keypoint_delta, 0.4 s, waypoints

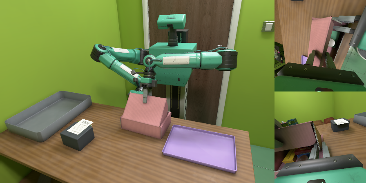R -74 529 910, -43 23 -87, -89 3 45, 15. L 19 468 860, -16 92 -36, 40 39 83, 35. Base. Camera 621, -3 43 90, 100 7 0

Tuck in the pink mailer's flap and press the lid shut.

R519488547498500501498500502 L500502500498498496501502504 B500500500
